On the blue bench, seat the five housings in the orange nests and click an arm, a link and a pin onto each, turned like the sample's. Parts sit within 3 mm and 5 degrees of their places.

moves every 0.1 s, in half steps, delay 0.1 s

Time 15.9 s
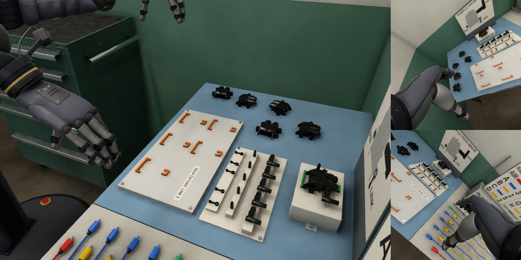C536 R455582351500600500598500478096t515488623i521606624m504606625r487607622l472604602e377572310 L479558476500600500402500522096t515512623i521394624m504394625r487393622l472396602e419555538

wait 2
Re498498499 Le498496503
R500502500e496494499 L500502500e497492505
Re491490499 Le494490505
Re489486498 Le493486507
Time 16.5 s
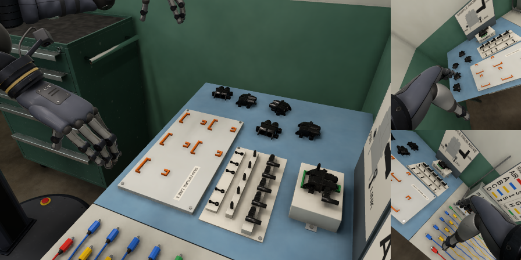C536 R455582351500600500598500478096t515488623i521606624m504606625r487607622l472604602e377571310 L479558476500600500402500522096t515512623i521394624m504394625r487393622l472396602e418553539

Re489484498 Le492482509
Re489482498 Le490480510
Re488478497 Le488476511
Re487478498 Le488476511
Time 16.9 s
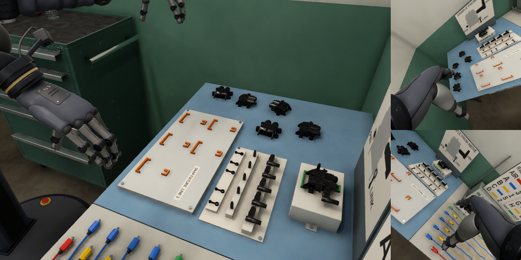C536 R455582351500600500598500478096t515488623i521606624m504606625r487607622l472604602e374567310 L479558476500600500402500522096t515512623i521394624m504394625r487393622l472396602e416549541

Re487476498 Le488474511
Re487478498 Le489474509
Re488478499 Le489476509
Re488478499 Le490474508
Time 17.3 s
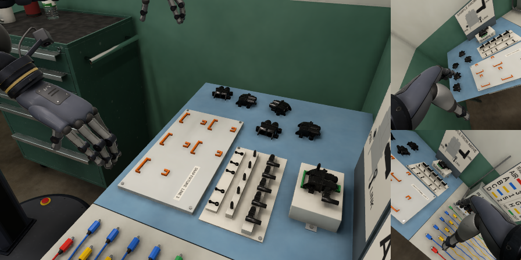C536 R455582351500600500598500478096t515488623i521606624m504606625r487607622l472604602e372562309 L479558476500600500402500522096t515512623i521394624m504394625r487393622l472396602e414543543

Re488476499 Le490474508
Re488476499 Le490474508
Re490480500 Le491476506
Re492484502 L500498500e494482505
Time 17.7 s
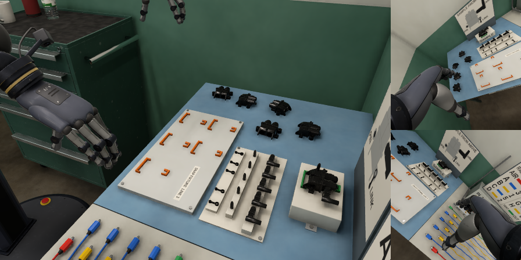C536 R455582351500600500598500478096t515488623i521606624m504606625r487607622l472604602e370557309 L479558476500600500402500522096t515512623i521394624m504394625r487393622l472396602e412538545

R500498500 Le496488502
hold
hold
hold
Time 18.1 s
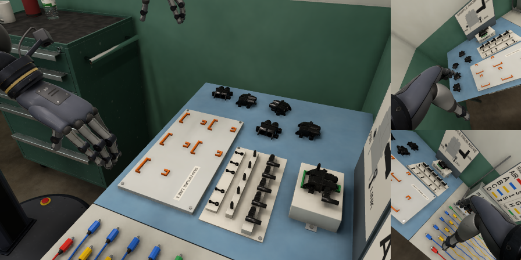C536 R455582351500600500598500478096t515488623i521606624m504606625r487607622l472604602e369555310 L479558476500600500402500522096t515512623i521394624m504394625r487393622l472396602e411536545

hold
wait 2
B506500505
B518500517
B532501531
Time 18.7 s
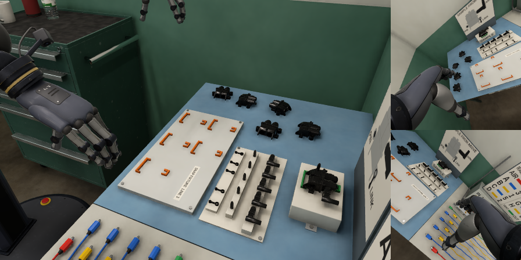C536 R457581352500600500598500479096t515488623i521606624m504606625r487607622l472604602e374555310 L479558477500600500402500521096t515512623i521394624m504394625r487393622l472396602e412536546

R511506502 L511506502 B544502543
L511508505 B554503551
R507502504 B560503556
B561503557
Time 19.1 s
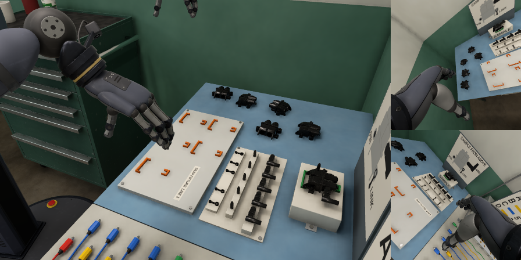C536 R492582370500600500600500494096t515488623i521606624m504606625r487607622l472604602e414555315 L494558498500600500400500506096t515512623i521394624m504394625r487393622l472396602e416536554

B558503555
B551502549
B541502538
B528501526
